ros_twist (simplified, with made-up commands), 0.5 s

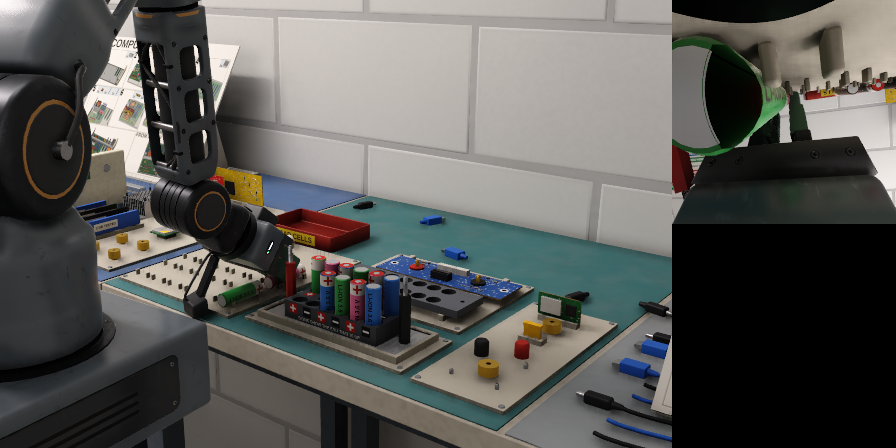R 507 84 831, 78 -6 -62, 8 100 0, 15. Base. Camera -319 -603 1213, 78 56 -29, 58 -81 -1

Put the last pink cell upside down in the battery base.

twist: {linear: {x: 0.004, y: -0.028, z: 0.170}, angular: {x: 0.38, y: -0.09, z: -0.47}}
gripper: {position: 0.000}
cmd_vel: {linear: {x: 0.000, y: 0.000}, angular: {z: 0.000}}
